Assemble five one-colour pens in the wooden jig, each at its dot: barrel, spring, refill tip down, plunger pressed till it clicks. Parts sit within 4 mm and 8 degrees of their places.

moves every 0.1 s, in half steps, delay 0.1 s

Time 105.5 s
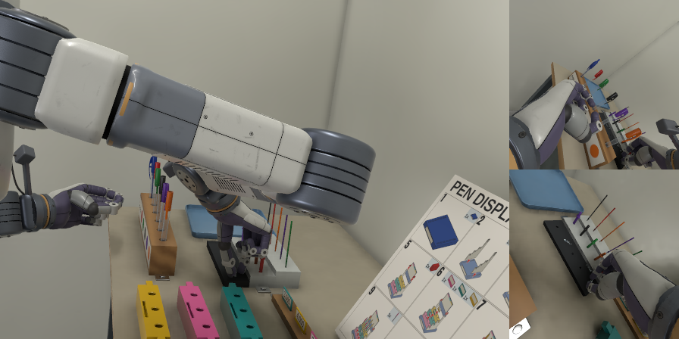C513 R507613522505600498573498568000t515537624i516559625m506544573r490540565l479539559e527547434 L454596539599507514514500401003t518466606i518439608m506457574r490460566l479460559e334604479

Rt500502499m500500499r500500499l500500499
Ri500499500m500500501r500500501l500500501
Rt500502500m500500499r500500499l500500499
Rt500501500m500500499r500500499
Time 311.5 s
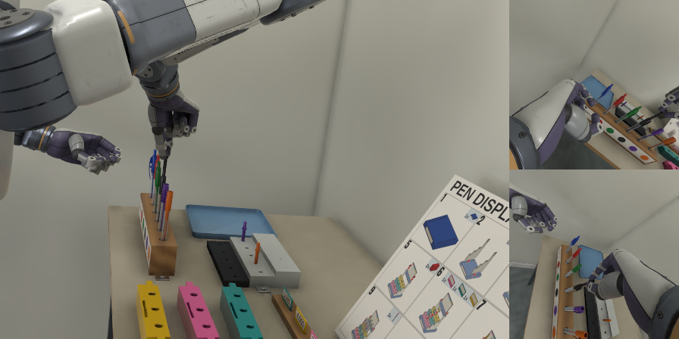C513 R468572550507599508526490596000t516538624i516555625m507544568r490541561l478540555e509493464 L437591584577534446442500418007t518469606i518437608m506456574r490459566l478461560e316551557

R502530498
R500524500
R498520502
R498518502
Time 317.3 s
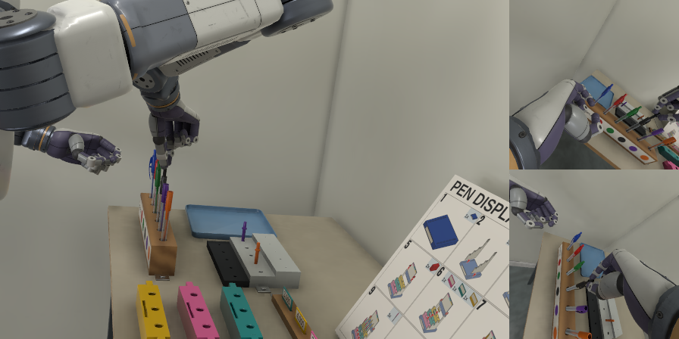C513 R469576550507599508526490596000t515538624i516557625m507543574r490540566l479539560e510497465 L437591584577534446442500418007t518469606i518437608m506456574r490459566l478461560e316551557

R500480498t501507498i501495498m500500497r500500497l500500497
R500478498
R502476500m500500497r500500497
R500476500m500500497r500500497l501500498
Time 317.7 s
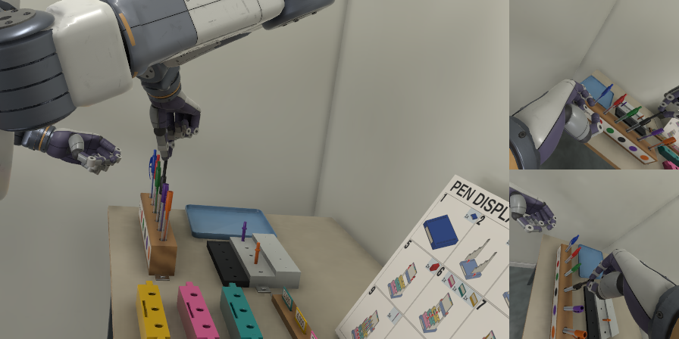C513 R469572550507599508526490596000t515539624i516556625m507543572r490540564l479539557e510495463 L437591584577534446442500418007t518469606i518437608m506456574r490459566l478461560e316551557

R500478500t500505499m500500497l501501498
R500486500m500500497r500500497l500501498
R500494500
Rt501505498m500500497r500501498l500501498
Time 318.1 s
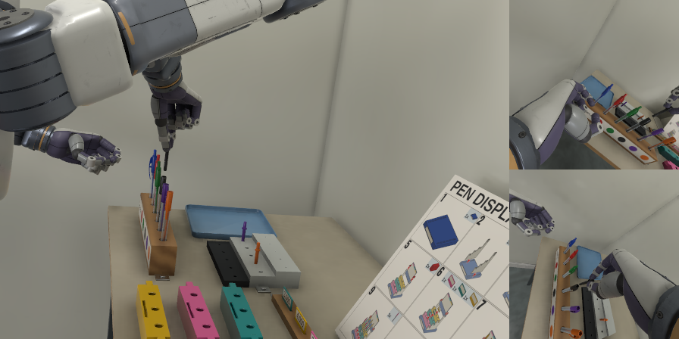C513 R469568550507599508526490596000t515539624i516556625m507544568r490540561l479540555e510493462 L437591584577534446442500418007t518469606i518437608m506456574r490459566l478461560e316551557

hold
hold
Ri501495499m500501499r499501499
hold
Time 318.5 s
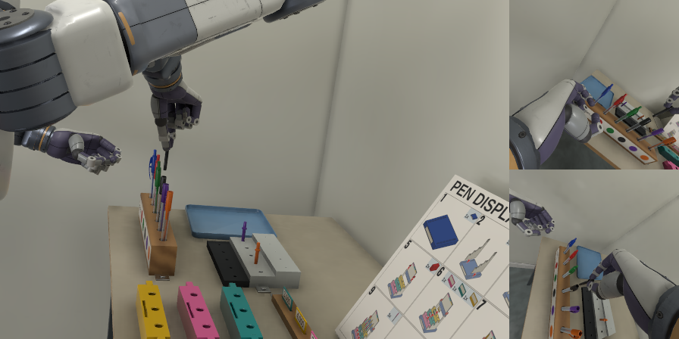C513 R469568550507599508526490596000t515539624i516556625m507544566r490541559l479541553e510493462 L437591584577534446442500418007t518469606i518437608m506456574r490459566l478461560e316551557

hold
hold
R500508498502500498500
R498516498
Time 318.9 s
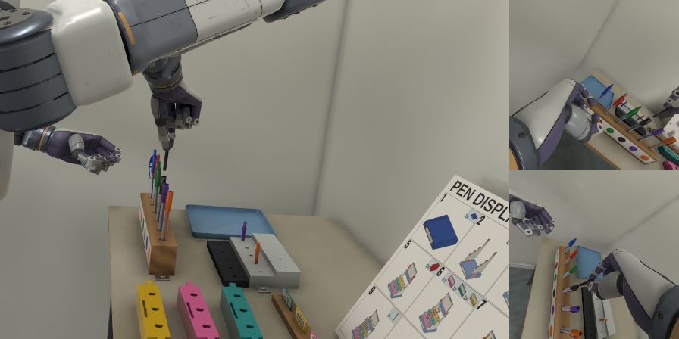C513 R469568550507599508526490596000t515539624i517557625m507545565r490541558l479541553e510493462 L437591584577534446442500418007t518469606i518437608m506456574r490459566l478461560e316551557

R498516498
hold
hold
hold
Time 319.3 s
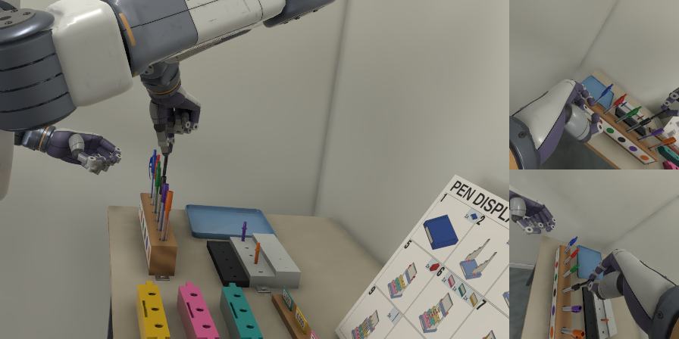C513 R469570550508599509526489596000t515540624i517557625m507545565r490541558l479541553e510494463 L437591584577534446442500418007t518469606i518437608m506456574r490459566l478461560e316551557

R500506500
R500512500
R500512500
R500504502500500498500
hold
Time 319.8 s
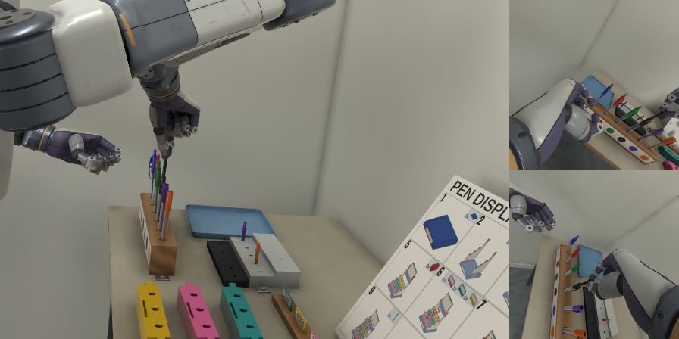C513 R469572550508599509526489596000t515540624i517557625m507545565r490541558l479541553e510495463 L437591584577534446442500418007t518469606i518437608m506456574r490459566l478461560e316551557

Rt501504499i500494497r500501500
hold
R500508498
R500520498
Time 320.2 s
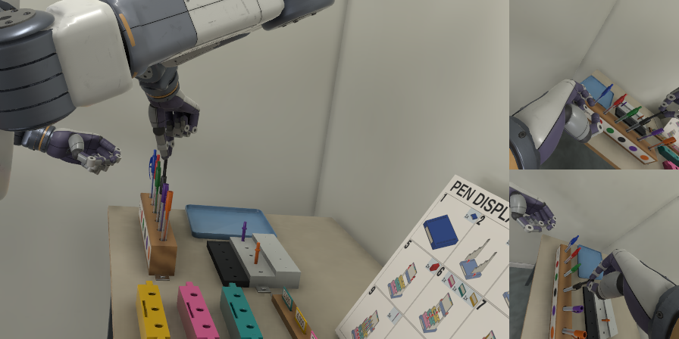C513 R469572550508599509526489596000t515539624i516556625m507545565r490542558l479541553e510495464 L437591584577534446442500418007t518469606i518437608m506456574r490459566l478461560e316551557

R500530498
R500526500
R500522502e499508506
R500520502
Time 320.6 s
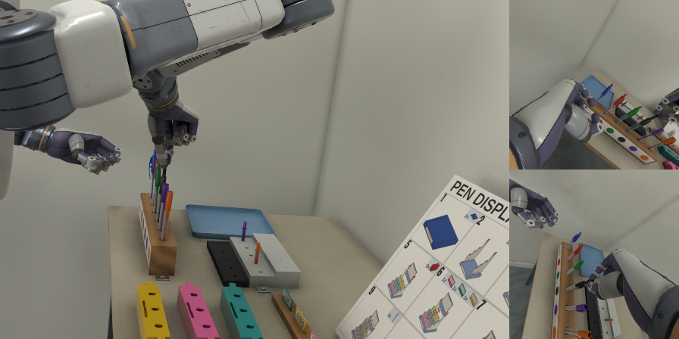C513 R469576550508599509526489596000t515539624i516556624m507545565r490542558l479541553e511498465 L437591584577534446442500418007t518469606i518437608m506456574r490459566l478461560e316551557

R500516500
R500508500
hold
hold
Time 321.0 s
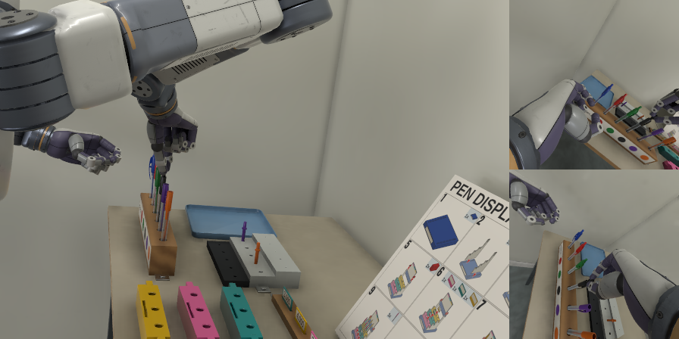C513 R469579550508599509526489596000t515539624i516556624m507545565r490542558l479541553e510499466 L437591584577534446442500418007t518469606i518437608m506456574r490459566l478461560e316551557

Rt501504499i500496499
Rt500501500i500499500
Rt500499500i500501500
Rt500497500i500503500
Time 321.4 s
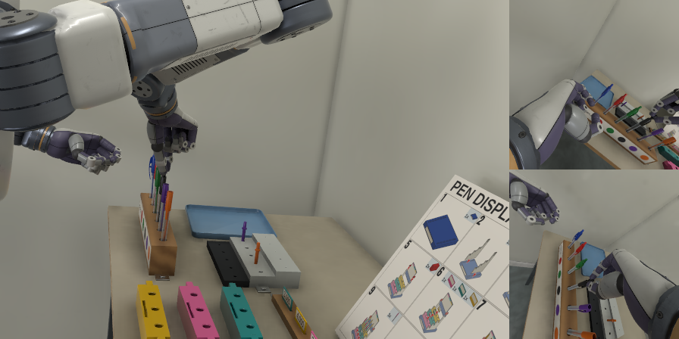C513 R469579550508599509526489596000t515539624i516557625m507545565r490542558l479541553e510499466 L437591584577534446442500418007t518469606i518437608m506456574r490459566l478461560e316551557

Rt500495500i500505500
Rt500492500i499507500m500499503r500500502l500499502
Ri499504500m500499505l500499504
Rm499500504r500497504
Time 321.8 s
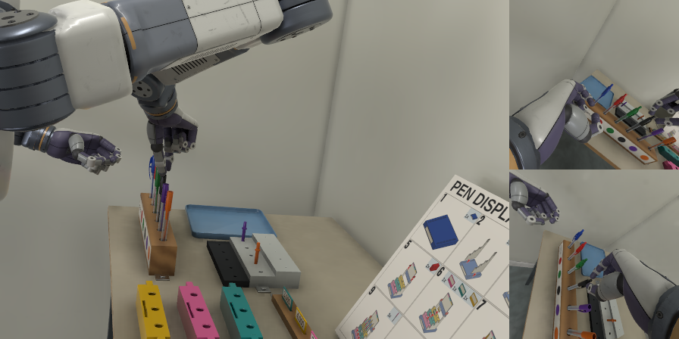C513 R469579550508599509526489596004t515534624i516562625m507544566r490542559l478541553e510499466 L437591584577534446442500418007t518469606i518437608m506456574r490459566l478461560e316551557

Rm499501504r500498504
Rm499501503l500500502
Ri500500501m500500502r500500502
Rm500500502r500500502
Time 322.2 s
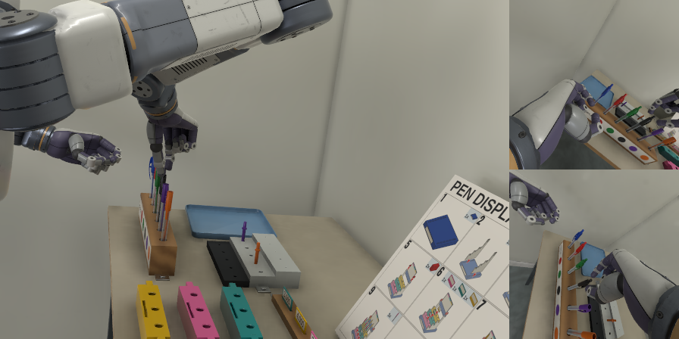C513 R469579550508599509526489596009t515530624i515564625m506544571r490540564l478540558e510499466 L437591584577534446442500418007t518469606i518437608m506456574r490459566l478461560e316551557

Rm500500502
Rl501499501
R506498501t500502500i500496499m500499501r500501501
R517492505498498500500t501506499i501492498m500499499r500501499l501499499
R538498512496496499500t500501500i500497499m500500501r500500501l500500501
R566514519494494499500t500504499i500496499m500500499r500500499l500500499
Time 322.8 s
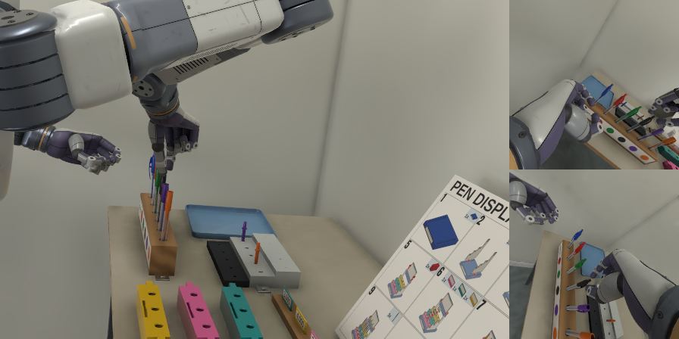C513 R470579550509599509525489596005t515532624i516560625m506543573r490540565l479539559e511499465 L437591584577534446442500418007t518469606i518437608m506456574r490459566l478461560e316551557

R585532524494490501500t500499500i500501500m500500501r500500501l500500501e519518485
R597540528492490501500t500504499i500497499m500500499r500501499l500500499e516520488
R598540530492490499500m500500497r500500497l501500497e511522496
R594542530492490499500r500500497l501500497e508530503
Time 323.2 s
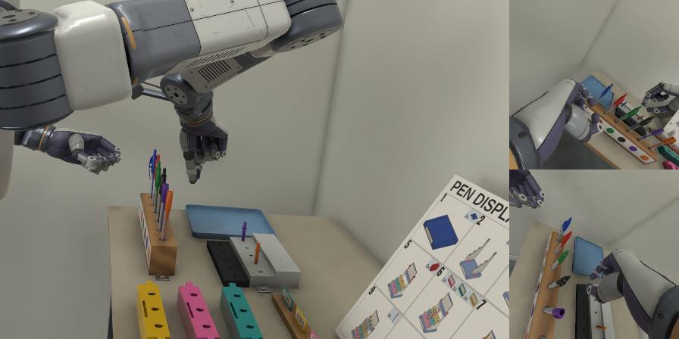C513 R486583555508600505520494598002t515534623i516558624m506543573r490540565l479539559e514502462 L437591584577534446442500418007t518469606i518437608m506456574r490459566l478461560e316551557

R589546527494490499500i500498500m500500497r500500497e505534509
R581554526494492499500t500498501i500504501m500500503r500500503l500500503e504546511
R562558518496494497500t500502500i500499500m500500501r500500501l500500501e502548512
R541562511t500497501i499505501m500500503r500500502l500500503
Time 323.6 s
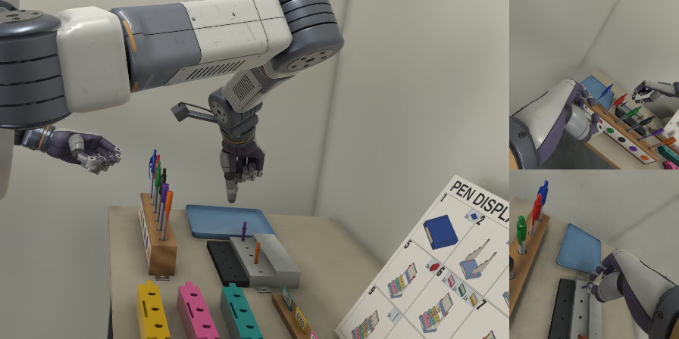C513 R504593560508600500513499599000t515536623i516556624m506543571r490540563l479539557e515509464 L437591584577534446442500418007t518469606i518437608m506456574r490459566l478461560e316551557

R519554505i499503501m500500502r500500502
R506540501500500500500
R500522500e504526499
R500510500e505518497
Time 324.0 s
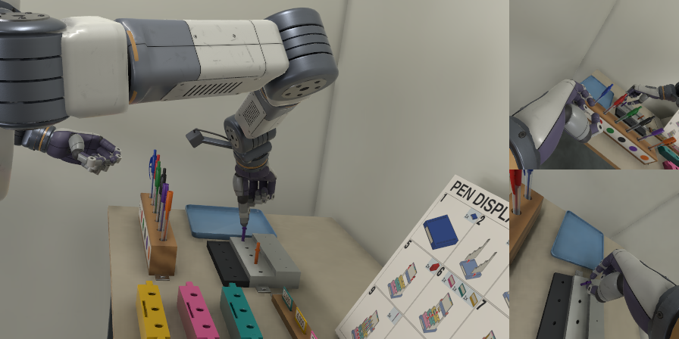C513 R509604562509600499512500599003t515534624i516560625m506543574r490540566l479539559e515517466 L437591584577534446442500418007t518469606i518437608m506456574r490459566l478461560e316551557

Re502508498
hold
hold
hold
Rt500504500i501496500
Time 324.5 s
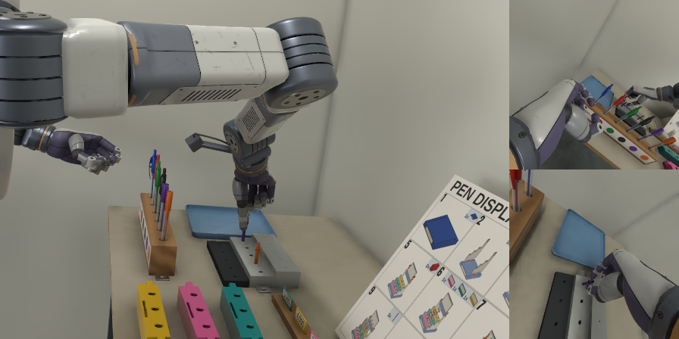C513 R509605562509600499512500599003t515534624i516560625m506543574r490540566l479539560e516519465 L437591584577534446442500418007t518469606i518437608m506456574r490459566l478461560e316551557

hold
Rt500502500i500498500
Rt500503499i500496499m500500499r500500499l500500499
Rt500501500i500499500m500500501l501500500
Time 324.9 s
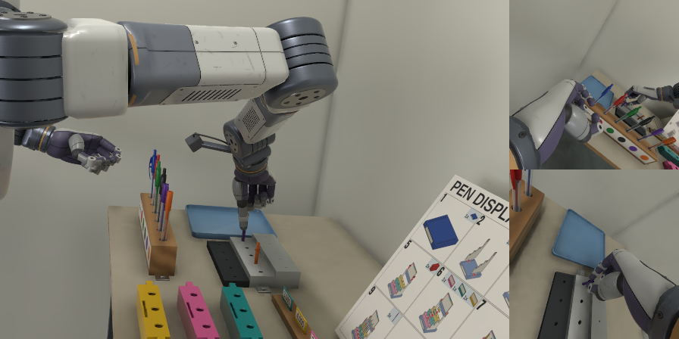C513 R509605562509600499512500599000t515537624i516557625m506543574r490540566l479539560e516519465 L437591584577534446442500418007t518469606i518437608m506456574r490459566l478461560e316551557

Rt500502499i500497499m500500499l500500499
Rt500503499m500500497r500501498l500500498
Ri500497499r500500497
Rm500500497r500500497l500500497
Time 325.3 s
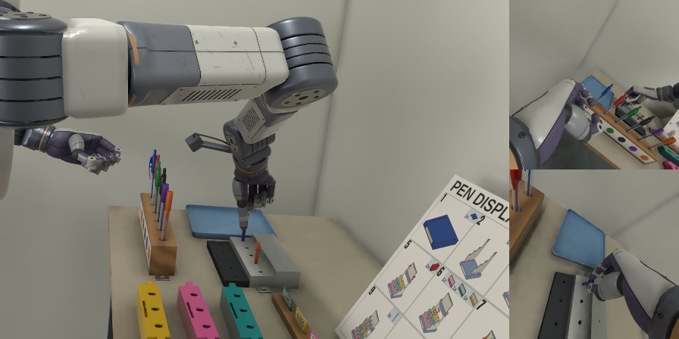C513 R509605562509600499512500599000t515537623i516556625m506544572r490541564l479539558e516519465 L437591584577534446442500418007t518469606i518437608m506456574r490459566l478461560e316551557

Rm500500497r500500497l500501498
hold
Rr500501499
hold
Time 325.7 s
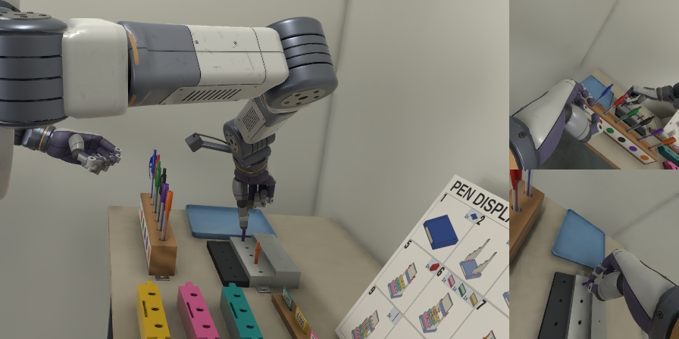C513 R509605562509600499512500599000t515537623i516555625m506544569r490541561l478540556e516519465 L437591584577534446442500418007t518469606i518437608m506456574r490459566l478461560e316551557

R500498500
R500484500
R500466500
R498448498
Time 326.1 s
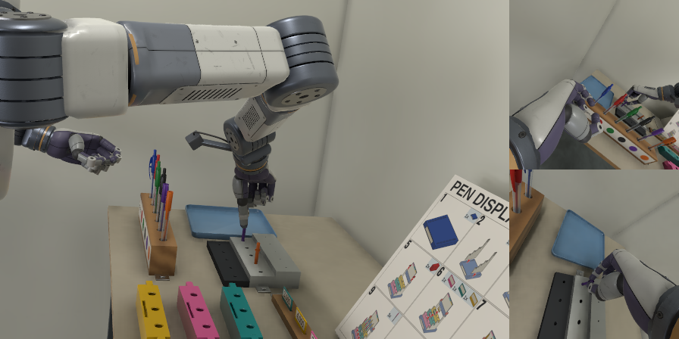C513 R509603562509600499512500599000t515537623i516555625m506544569r490541561l478540556e516519465 L437591584577534446442500418007t518469606i518437608m506456574r490459566l478461560e316551557

R493438493e502456486
R486420488e503444480
R477408482e502436474
R460408471500504500500
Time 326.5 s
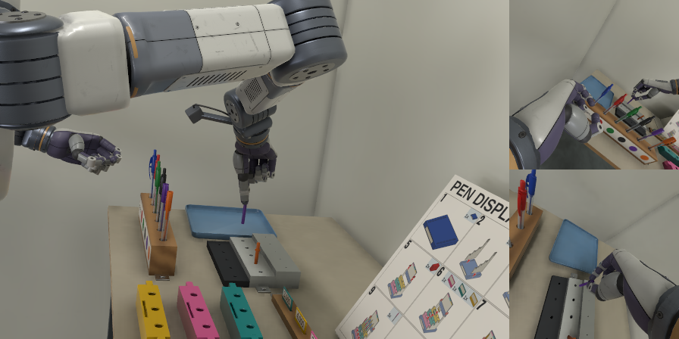C513 R507589560509600499512499599000t515538623i516555625m506544569r490541561l478540556e517511462 L437591584577534445442500418007t518469606i518437608m506456574r490459566l478461560e316551557

R443418462500510500500m500500499r499500499l501500499
R428434456500514500500t501503499i500497499
R418446454500516500500t501504499e482440489
R413456451498518502500i501496499m500500498r500501499l500500499e476442496
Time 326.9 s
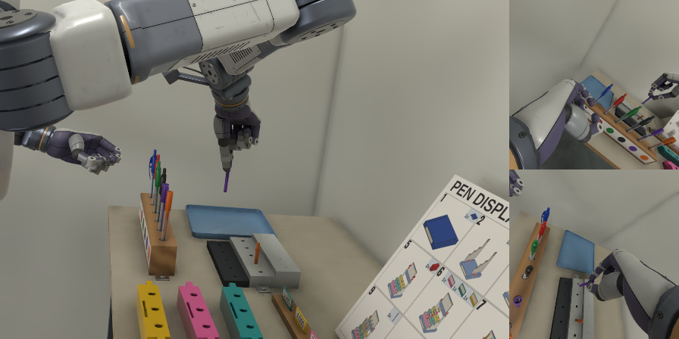C513 R495574552509600500519499598000t515538623i516555625m506544568r490541560l479540555e516498457 L437591584577534445442500418007t518469606i518437608m506456574r490459566l478461560e316551557

R411462451498518502500t501504499r500501498e473448502
R416474454498516500500l500501498e475460506
R426486457500512500500m500500499e476470508
R441498466
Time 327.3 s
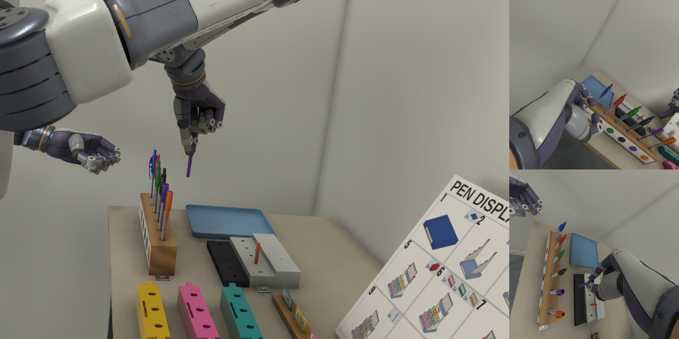C513 R480567544509600498529499596000t515538623i517555625m507544566r490542559l478540554e511488456 L437591584577534445442500418007t518469606i518437608m506456574r490459566l478461560e316551557

R459506477
R480506489498502502500
hold
hold
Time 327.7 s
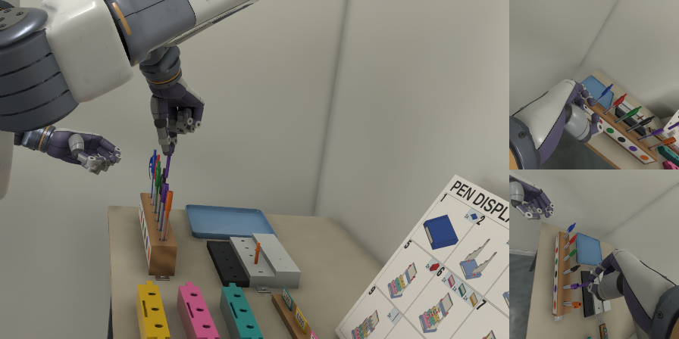C513 R471567539508600498532499595000t515538623i517555625m507544566r490542558l478541553e509485458 L437591584577534445442500418007t518469606i518437608m506456574r490459566l478461560e316551557

hold
hold
R500504498504500499500
R501506496508500499500
R501506496508500499500
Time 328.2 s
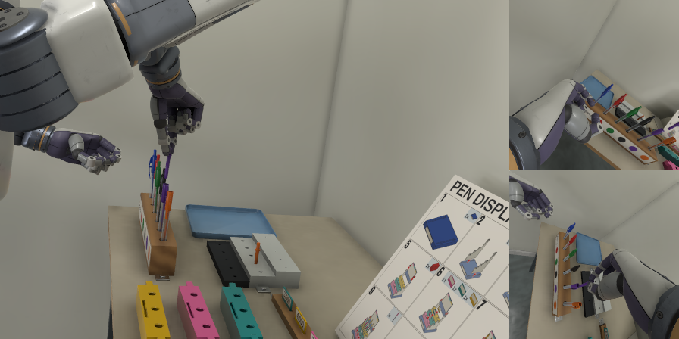C513 R471568539508600498533499595000t515538623i517555625m507544566r490542558l478541553e509485458 L437591584577534446442500418007t518469606i518437608m506456574r490459566l478461560e316551557

R501506496508500499500
R500506498510500500500
R501508496510500502500
R501506496508500501500
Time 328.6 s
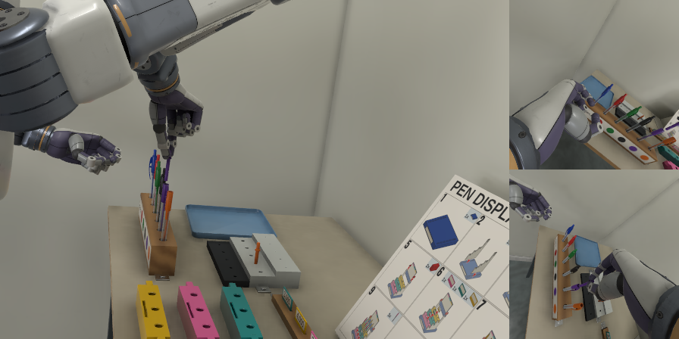C513 R471569538509599506532492594000t515538623i517555625m507544566r490542558l478541553e510487457 L437591584577534446442500418007t518469606i518437608m506456574r490459566l478461560e316551557

R500506498508500499500
Rt502505499
R500502500
hold
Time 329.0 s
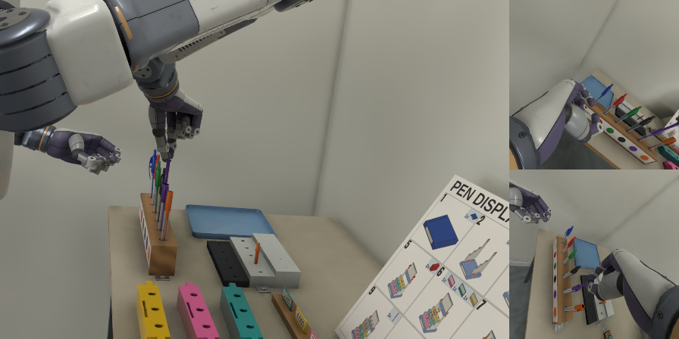C513 R471570538509599510533488594000t516538624i517555625m507544566r490542558l478541553e512489456 L437591584577534446442500418007t518469606i518437608m506456574r490459566l478461560e316551557

hold
R500506500
R500512500
R500512500
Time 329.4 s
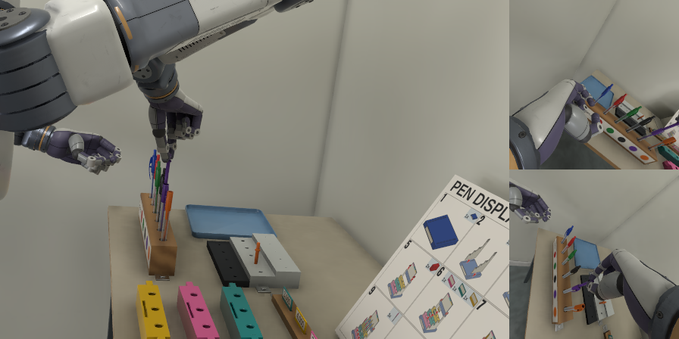C513 R471571538509599510533488594000t516538624i517555625m507544566r490542558l478541553e512489456 L437591584577534446442500418007t518469606i518437608m506456574r490459566l478461560e316551557

hold
hold
R500500500
Ri500495498
R500508500e497498504
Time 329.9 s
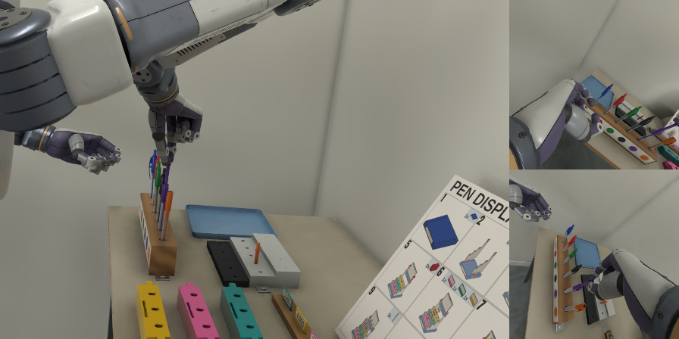C513 R471572538509599510533488594000t516538624i517555625m507544566r490542558l478541553e512490457 L437591584577534446442500418007t518469606i518437608m506456574r490459566l478461560e316551557

R500520500
R500528500
R500526500
R502522500
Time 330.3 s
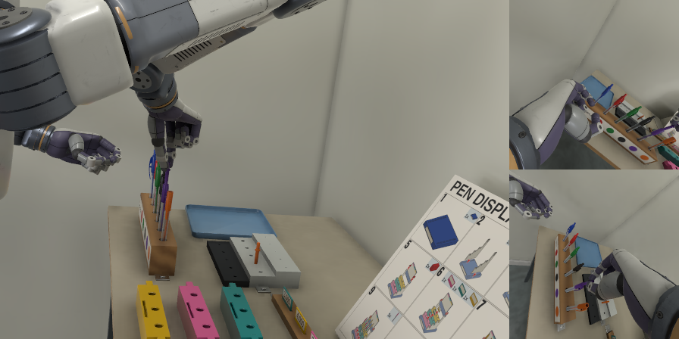C513 R471574538509599510533488594000t516538624i516555625m507544566r490542558l478541553e512491458 L437591584577534446442500418007t518469606i518437608m506456574r490459566l478461560e316551557

R500520500
R500518500
hold
hold
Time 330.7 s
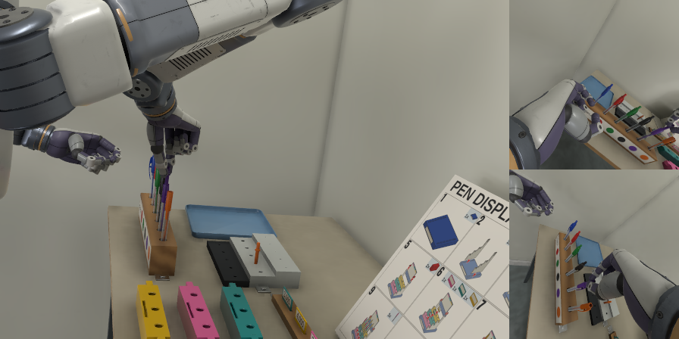C513 R471577538509599511532487594000t516539624i516555625m507544566r490542558l478541553e513494459 L437591583577534446442500418007t518469606i518437608m506456574r490459566l478461560e316551557

hold
R502502502500500500500
hold
hold
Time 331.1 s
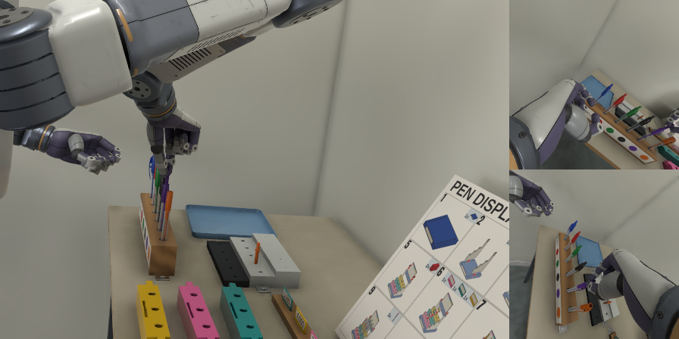C513 R471577538509599511533487594000t516539623i516555625m507544566r490542558l478541553e513494459 L437591583577534446442500418007t518469606i518437608m506456574r490459566l478461560e316551557

hold
hold
R500500500
hold
hold
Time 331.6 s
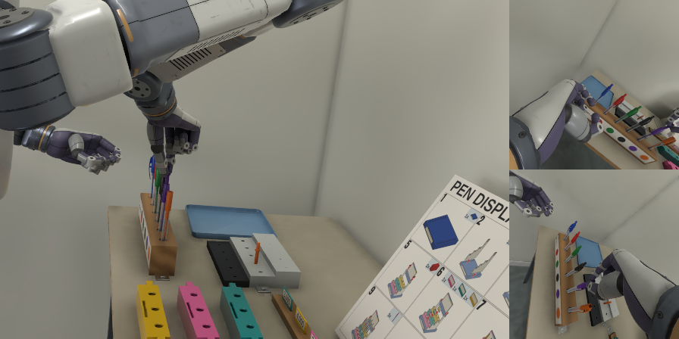C513 R471577538509599511533487594000t516539624i516555625m507544566r490542558l478541553e513494459 L437591584577534446442500418007t518469606i518437608m506456574r490459566l478461560e316551557

hold
R500500500
hold
Rt500504499
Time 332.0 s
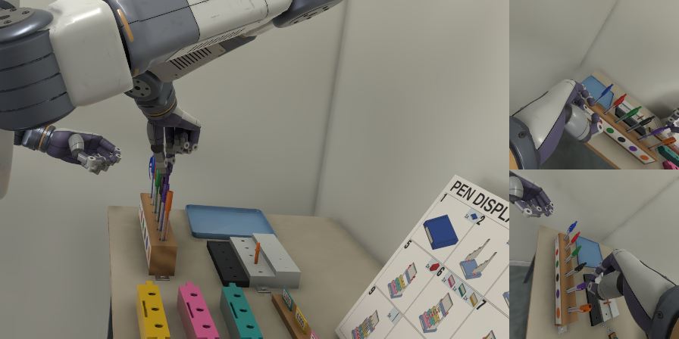C513 R471577538509599511532487594000t516539624i516555625m507544566r490542558l478541553e513494459 L437591584577534446442500418007t518469606i518437608m506456574r490459566l478461560e316551557

hold
Ri501496499
Rt500502500i500498500
Rt500499500i500501500
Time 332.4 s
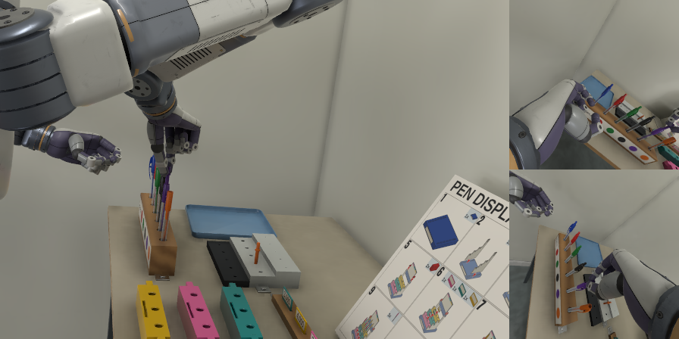C513 R471577538509599511532487594000t516539624i516555625m507544566r490542558l478541553e513493459 L437591584577534446442500418007t518469606i518437608m506456574r490459566l478461560e316551557

Rt500497500i499502500
Rt500495500i499504500
Rt500493500i499507500m500500502r500500502l500500502
Rm500501504r500499505
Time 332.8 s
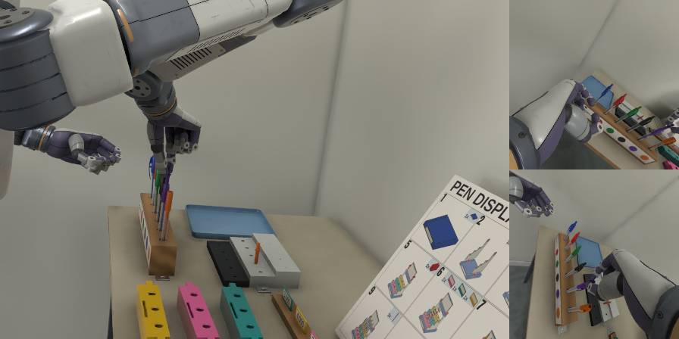C513 R471577538509599511533487594000t516536624i516557625m507544566r490542558l478541553e513494459 L437591584577534446442500418007t518469606i518437608m506456574r490459566l478461560e316551557

Rt499496500i499505500l501498503
Rm500501503r500499505l501498503
Rr500499503l500500503
Rm500500502r500500502l500500503
